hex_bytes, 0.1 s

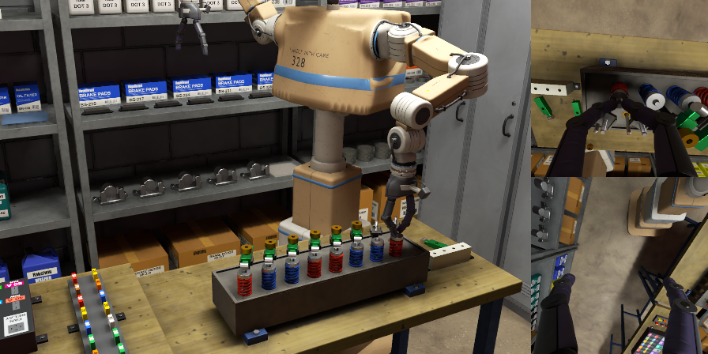R -247 248 1860, 0 100 0, 71 0 -71, 126, tips 0 -74 146, 0 74 147. L 334 609 1241, 0 100 0, -85 0 -53, 5, tips 0 11 145, 0 -11 145. Base. Camera 1582, 0 35 93, 100 0 0

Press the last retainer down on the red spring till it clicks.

8008008008008008000008008008008008008008007FA81E800800800E9E800800800800800800800800800
